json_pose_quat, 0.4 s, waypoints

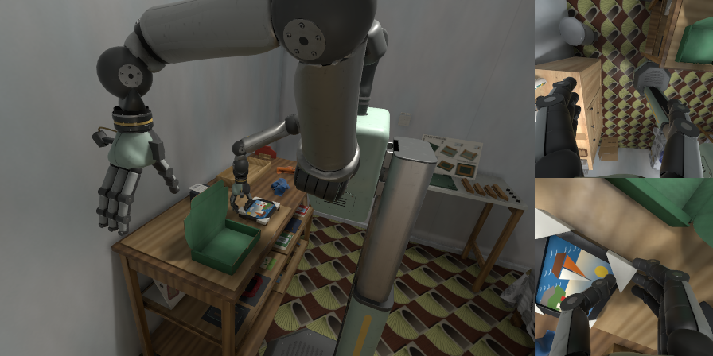R 532 -251 77, -3 2 -100, 82 57 -2, 22, tips 0 -21 145, 23 21 147, 0 19 147, -23 18 146. L 366 446 522, 0 0 -100, 0 -100 0, 126, tips 0 76 145, 23 -74 147, 0 -74 147, -23 -74 147. Base. Camera -7 762 798, 34 -84 -43, -92 -40 6
{"right": {"position": [0.532, -0.251, 0.077], "rotation": [0.019, -0.463, -0.886, 0.001], "gripper": 0.022, "thumb": [0.000, -0.021, 0.145], "index": [0.023, 0.021, 0.147], "middle": [0.000, 0.019, 0.147], "ring": [-0.023, 0.018, 0.146]}, "left": {"position": [0.366, 0.446, 0.522], "rotation": [0.001, 1.000, 0.000, -0.001], "gripper": 0.126, "thumb": [0.000, 0.076, 0.145], "index": [0.023, -0.074, 0.147], "middle": [0.000, -0.074, 0.147], "ring": [-0.023, -0.074, 0.147]}, "base": [0.000, 0.000, 0.000]}

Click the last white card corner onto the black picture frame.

{"right": {"position": [0.534, -0.252, 0.062], "gripper": 0.018, "thumb": [0.000, -0.019, 0.144], "index": [0.023, 0.019, 0.146], "middle": [0.000, 0.016, 0.147], "ring": [-0.023, 0.018, 0.147]}, "left": {"position": [0.367, 0.446, 0.522], "rotation": [0.000, 1.000, 0.000, -0.001]}}
